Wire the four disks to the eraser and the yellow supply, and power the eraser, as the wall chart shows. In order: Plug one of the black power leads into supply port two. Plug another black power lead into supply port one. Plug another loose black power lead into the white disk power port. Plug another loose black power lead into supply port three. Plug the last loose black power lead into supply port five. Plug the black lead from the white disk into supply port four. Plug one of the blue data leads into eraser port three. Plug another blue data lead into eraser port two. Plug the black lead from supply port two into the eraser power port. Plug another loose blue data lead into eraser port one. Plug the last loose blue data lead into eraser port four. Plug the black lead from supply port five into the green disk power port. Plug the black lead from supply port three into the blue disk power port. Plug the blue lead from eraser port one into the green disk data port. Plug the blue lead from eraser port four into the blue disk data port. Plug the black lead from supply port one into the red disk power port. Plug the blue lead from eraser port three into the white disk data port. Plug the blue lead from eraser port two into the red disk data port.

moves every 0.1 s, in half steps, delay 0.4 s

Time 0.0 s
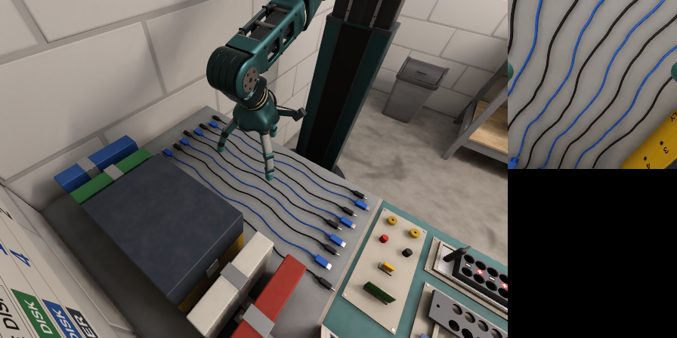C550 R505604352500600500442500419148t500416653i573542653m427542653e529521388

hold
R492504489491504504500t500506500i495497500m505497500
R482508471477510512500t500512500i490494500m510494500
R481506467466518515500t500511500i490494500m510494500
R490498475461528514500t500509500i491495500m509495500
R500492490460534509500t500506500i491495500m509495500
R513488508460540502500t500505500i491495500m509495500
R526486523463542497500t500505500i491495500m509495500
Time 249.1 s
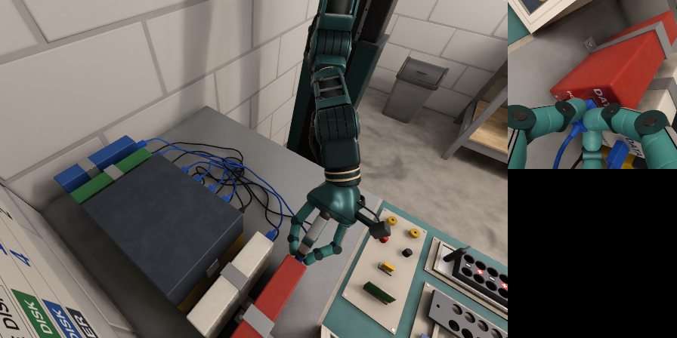C550 R528609290454567442411463528004t500485651i500500644m486508652e546560393

R495506489m521485486
R493496490m521485486
Rm521485486
R492506489t500517491m521485486
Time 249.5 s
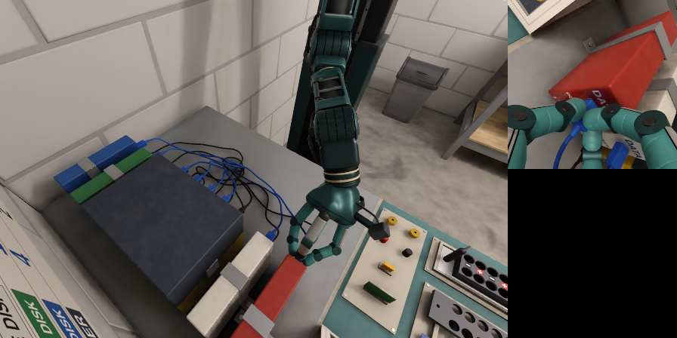C550 R527609290454567442411463528004t500485651i500500644m486508652e546560393

Ri495497497m521484486
R493494490m521484486
Rm520484486
R492506489m520484486
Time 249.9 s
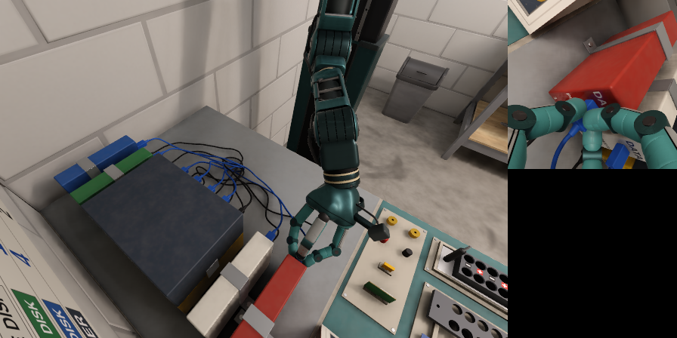C550 R527610289454567442411463528004t500485651i500500644m486508652e546560393

Rm520484486
R493502490i494497497
R492500489
hold
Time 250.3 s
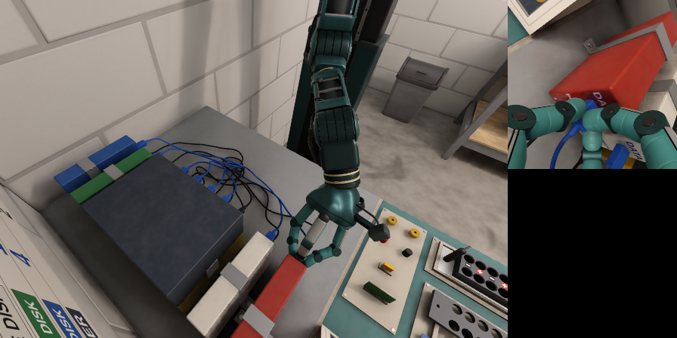C550 R527610289454567442411463528004t500485651i499500644m486508652e546560392

hold
R498500497t500513494i498499499m518490489
R501500502t500509496i500500501m512493493
R505500504t500503499i499500500m504497498
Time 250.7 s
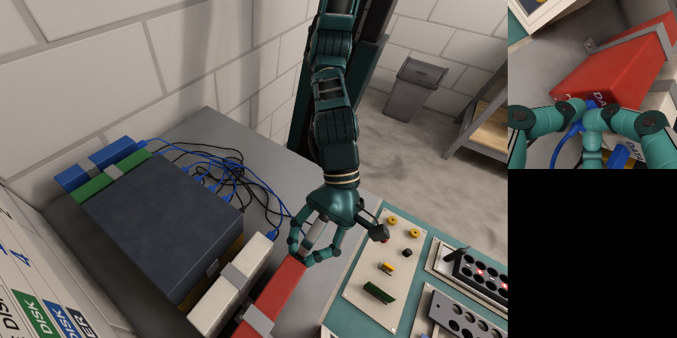C550 R527610289454567442411463528004t500485651i499500644m486508652e546560392

R507498507t500500499i500500499m499500500
R510494515t500499500i501500500
R516490523t500499500i502501500m499501500
R523480530t500498499i503502500m499501499
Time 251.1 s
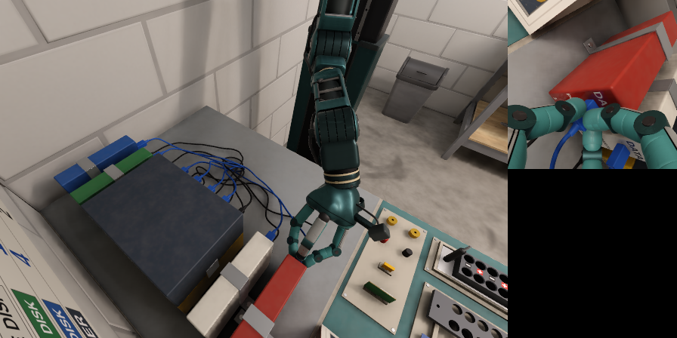C550 R527610289453567442412463528004t500485652i500500644m486508652e546560393

R526470533t500497499i505503501m497502499
R521468530t500497500i511507505m497502500
R513470525t500497501i513508507
R508460533502498499500t500493501i517510506m494504501
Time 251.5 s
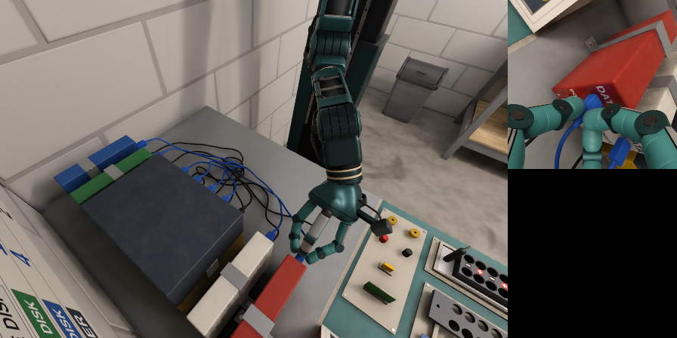C550 R529609292454567442412463528007t500483652i500500644m485509652e547561396

R510448549505498497500t500487501i518510504m489506501
R505438567508498494500t500483500i519511502m485508500
R502436579511500492500t500482500i519511501m484509500
R498438582510500490500t500487500i514508501m487507500
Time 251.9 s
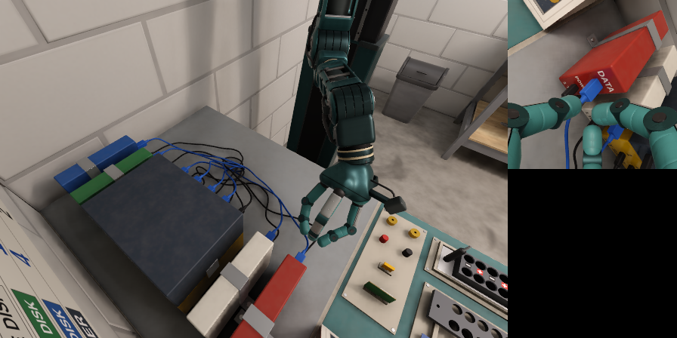C550 R533602298454566441412463528018t500479652i510506648m482510652e549563402

R499444576510498490500
R497456558508498494500t500497500i504502500
R497472538508500497500
R498486518
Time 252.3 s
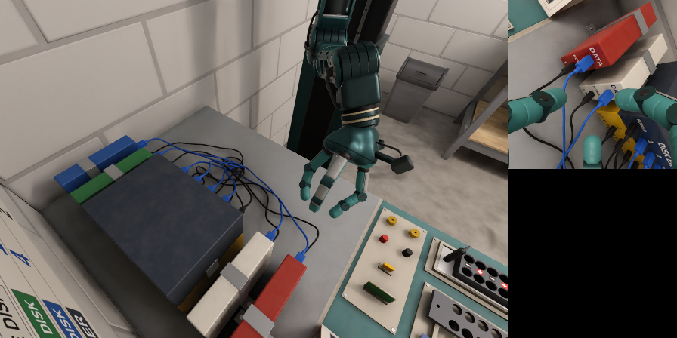C550 R535591311457571444410465525057t500462652i531518652m468518653e549564410

hold
R500500500500500500500
hold
hold
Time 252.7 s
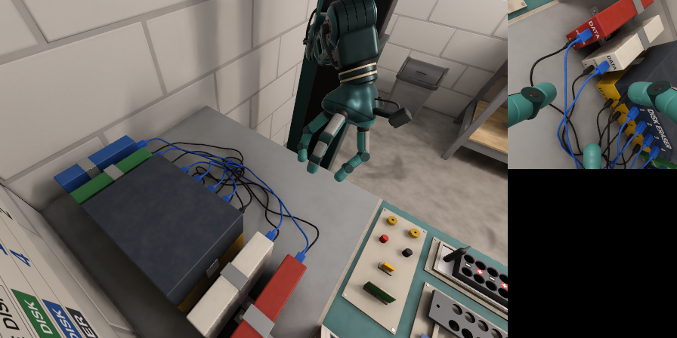C550 R535581323461576448408468522074t500455652i539522653m461523653e549564414

hold
hold
hold
hold
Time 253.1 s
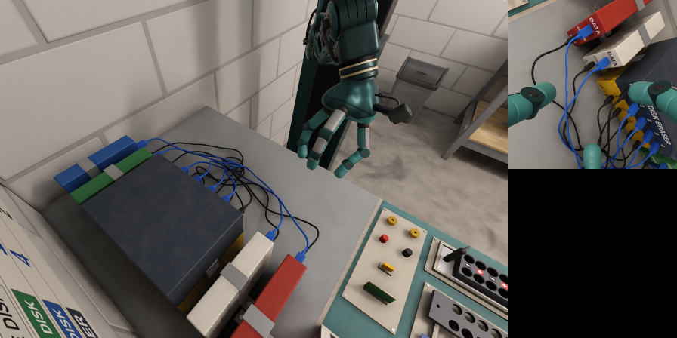C550 R535581324461576448408468522074t500455652i539523652m461523653e549564414

hold
hold
hold
hold
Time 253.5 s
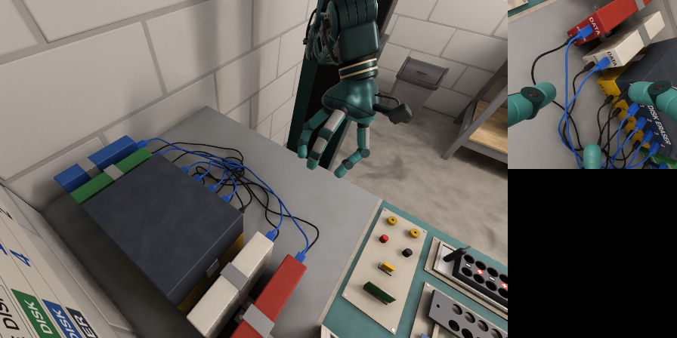C550 R535581324461576448408468522074t500455652i539523652m461523653e549564414

done
